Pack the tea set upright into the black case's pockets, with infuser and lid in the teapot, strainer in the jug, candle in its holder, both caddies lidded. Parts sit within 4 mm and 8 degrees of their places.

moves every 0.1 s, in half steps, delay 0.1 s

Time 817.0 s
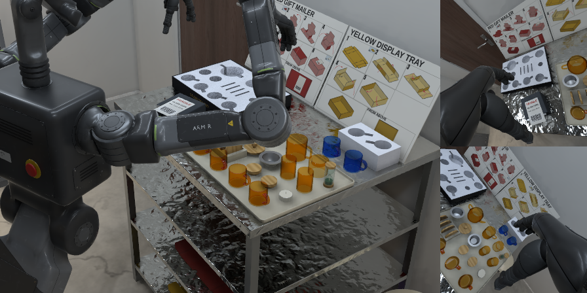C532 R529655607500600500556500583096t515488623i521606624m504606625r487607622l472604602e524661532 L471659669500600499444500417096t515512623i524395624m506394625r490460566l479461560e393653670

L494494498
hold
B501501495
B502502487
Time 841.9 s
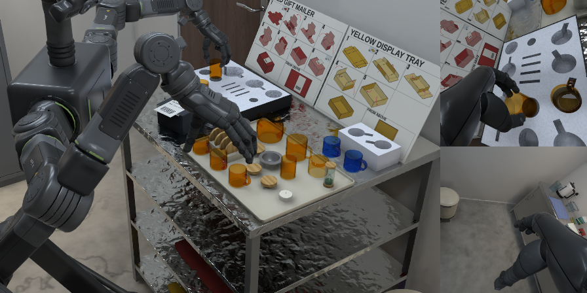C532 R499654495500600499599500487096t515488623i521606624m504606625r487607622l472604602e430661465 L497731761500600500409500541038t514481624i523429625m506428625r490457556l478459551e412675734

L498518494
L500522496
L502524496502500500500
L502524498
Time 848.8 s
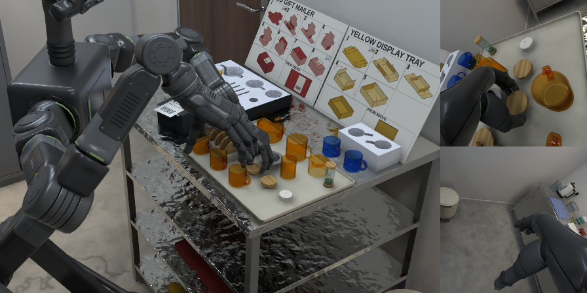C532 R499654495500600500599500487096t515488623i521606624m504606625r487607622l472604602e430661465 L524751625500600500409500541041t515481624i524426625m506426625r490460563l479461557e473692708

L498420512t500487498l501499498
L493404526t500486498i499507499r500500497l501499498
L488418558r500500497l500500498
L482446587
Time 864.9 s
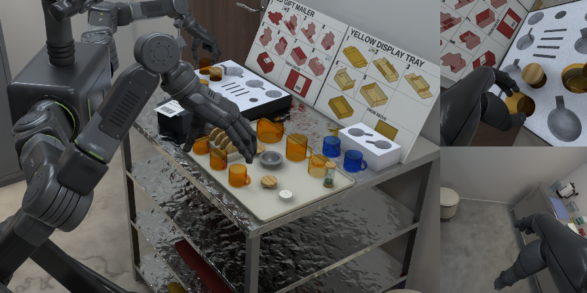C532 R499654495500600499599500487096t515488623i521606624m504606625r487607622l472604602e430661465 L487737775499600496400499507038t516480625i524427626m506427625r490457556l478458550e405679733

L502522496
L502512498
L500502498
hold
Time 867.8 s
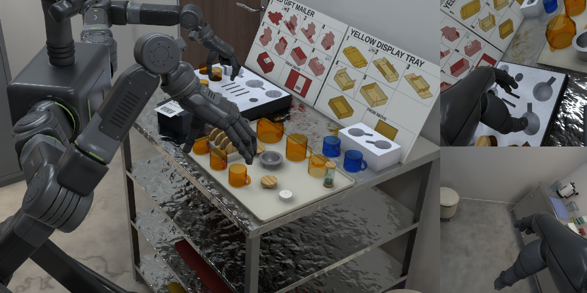C532 R499654495500600500599500487096t515488623i521606624m504606625r487607622l472604602e429660465 L504725716499600498400500507057t516489625i524417626m506418625r491460566l478461559e403674733

L528502395500500500500
L529500391
L530498393
L530500393500500500500
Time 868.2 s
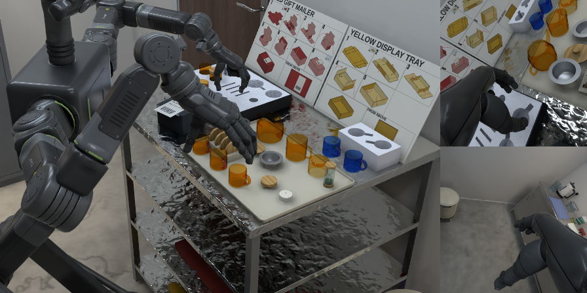C532 R499654495500600500599500487096t515488623i521606624m504606625r487607622l472604602e429660465 L509725697500600498400500507057t516489625i524417626m506418625r491460566l478461559e412674734

L528498393
L528498393502500500500
L528500393
L528500393
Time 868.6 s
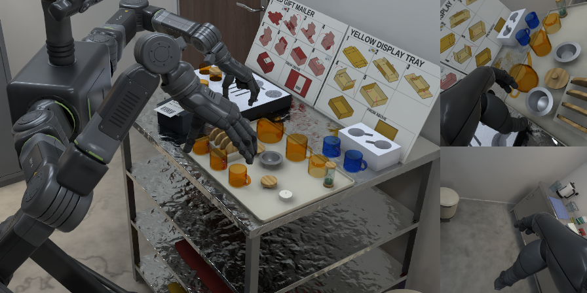C532 R499654495500600499599500487096t515488623i521606624m504606625r487607622l472604602e429660465 L517725672499600499400499507057t516489625i524417626m506418625r491460566l478461559e437676731

L528498395
L528498393
L528498393e602504444
L528500395
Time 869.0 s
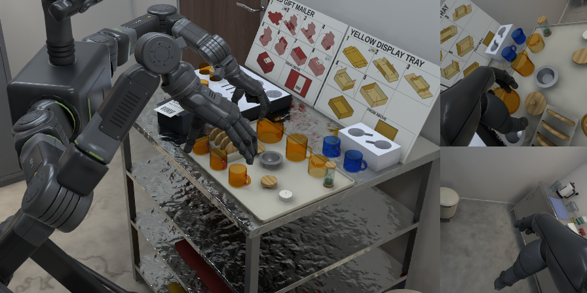C532 R499654495500600499599500487096t515488623i521606624m504606625r487607622l472604602e429660465 L522725652499600499400499507057t516489625i524417626m506418625r491460566l478461559e454679724

L528500395502500498500
L526506395
L526514397
L524530401e568512415
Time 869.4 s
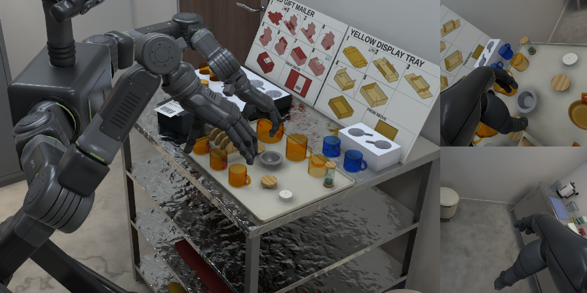C532 R499654495500600500599500487096t515488623i521606624m504606625r487607622l472604602e430661465 L529726630500600500400500507057t516489625i524417626m506418625r491460566l478461559e474680709

L522544409
L519564425
L512578444
L507572470
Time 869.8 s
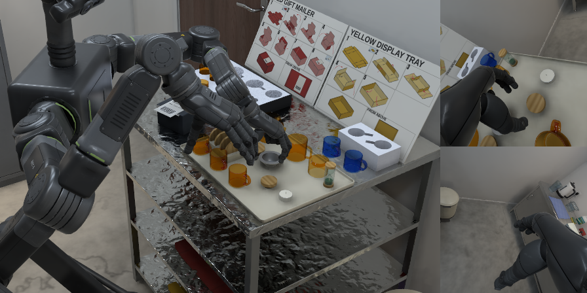C532 R499654494500600500599500487096t515488623i521606624m504606625r487607622l472604602e430661465 L534740610499600500400499507057t516489625i524417626m506418625r491460566l478461559e488687689

L502552490
L498530500
hold
hold
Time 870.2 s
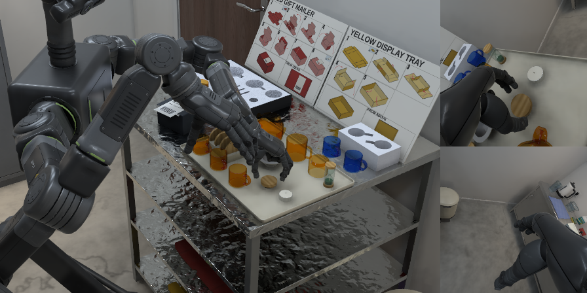C532 R499654495500600500599500487096t515488623i521606624m504606625r487607622l472604602e430661465 L535747609500600500400500507057t516489625i524417626m506418625r491460566l478461559e488691687

hold
hold
hold
L498498504
L496498508
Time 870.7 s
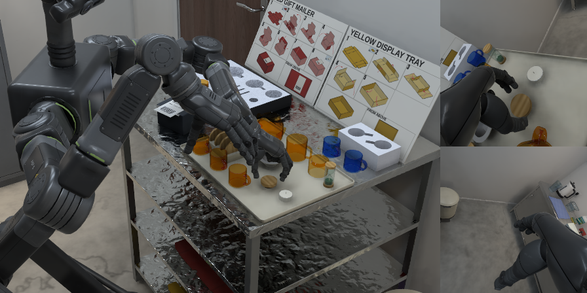C532 R499654494500600500599500487096t515488623i521606624m504606625r487607622l472604602e430661465 L535747609500600500400500507057t516489625i524417626m506418625r491460566l478461559e488691687

hold
hold
hold
L498510502t499495500i499505500m500505500
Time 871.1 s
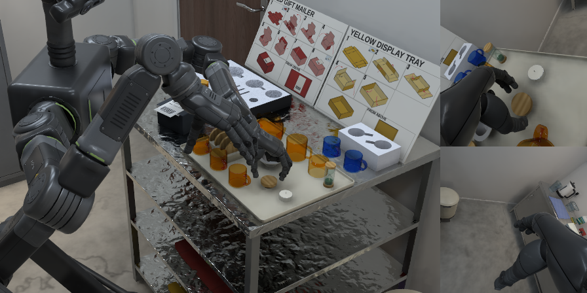C532 R499654494500600500599500487096t515488623i521606624m504606625r487607622l472604602e430661465 L535747609500600500400500507057t516489625i524417626m506418625r491460566l478461559e488691688

L498520500e500504496
L498520500i500505500m500505500
L500510502t500496500i500505500m500505500
Lt500496500i500506500m500505500
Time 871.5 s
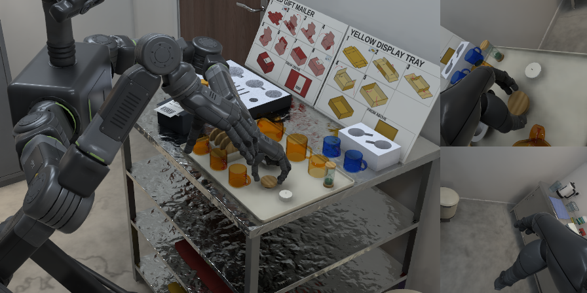C532 R499654494500600500599500487096t515488623i521606624m504606625r487607622l472604602e430661465 L535751609500600500400500507047t515485625i524422626m506423625r491460566l478461559e488692687

Lt500496500i500506500m500505500
Lt500499500i500502500m501500500
Lt501493499i500503499m500501499r500499499
Lt501488498i499505499m500504499r500500497l501499498
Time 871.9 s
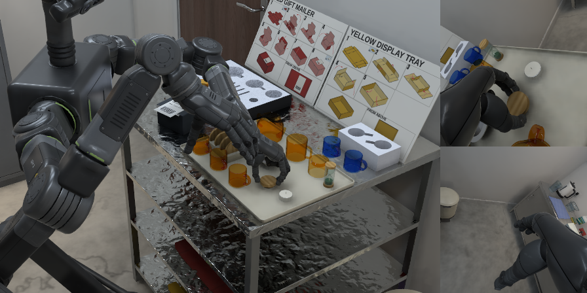C532 R499654494500600500599500487096t515488623i521606624m504606625r487607622l472604602e430661465 L535751609500600500400500507043t515484625i524426626m506426625r491460566l478461559e488692687

L498494502t501486497i499506498m500506498
L498476504t501487498i499507499r500500497l501499497
L498452508t501486498i499509499m500507499r500500497
L493426522l500500498
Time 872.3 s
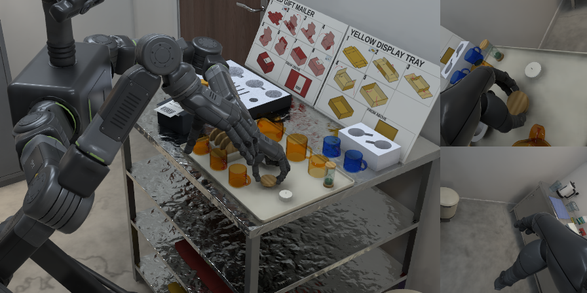C532 R499654494500600500599500487096t515488623i521606624m504606625r487607622l472604602e430661465 L534750609500600500400500507041t515482624i524426625m506426625r491460563l479460557e488692688

L488410542r499500497l500500498e486452539
L481414565e471450561
L476430587i499508498m500506498r500500497l500499498
L472452601
